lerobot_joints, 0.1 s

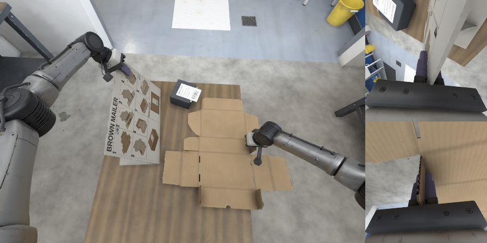R joints 46 51 -87 92 59 -61 48, 438 -317 831, 1 0 -100, 0 100 0, 2. L joints 72 31 -84 43 112 -70 8, 685 281 1021, 5 -50 -87, -8 86 -50, 3. Torso joints 495. Base. Head 3 68. Camera 217 3 1619, 38 2 -93, 6 -100 0
{"right_j1.pos": 46.3, "right_j2.pos": 51.0, "right_j3.pos": -86.6, "right_j4.pos": 91.6, "right_j5.pos": 59.0, "right_j6.pos": -60.8, "right_j7.pos": 47.7, "right_grip.pos": 2, "left_j1.pos": 72.0, "left_j2.pos": 31.1, "left_j3.pos": -83.9, "left_j4.pos": 42.7, "left_j5.pos": 112.4, "left_j6.pos": -69.6, "left_j7.pos": 8.0, "left_grip.pos": 3, "t1.pos": 494.7, "forward.pos": 0.0, "left.pos": 0.0, "turn_left.pos": 0.0, "pan.pos": 3.3, "tilt.pos": 67.8}

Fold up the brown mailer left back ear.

{"right_j1.pos": 46.4, "right_j2.pos": 50.8, "right_j3.pos": -86.6, "right_j4.pos": 91.2, "right_j5.pos": 59.4, "right_j6.pos": -60.9, "right_j7.pos": 47.5, "right_grip.pos": 0, "left_j1.pos": 72.4, "left_j2.pos": 27.6, "left_j3.pos": -83.0, "left_j4.pos": 34.5, "left_j5.pos": 112.9, "left_j6.pos": -71.6, "left_j7.pos": 4.9, "left_grip.pos": 0, "t1.pos": 494.7, "forward.pos": 0.0, "left.pos": 0.0, "turn_left.pos": 0.0, "pan.pos": 3.3, "tilt.pos": 67.8}
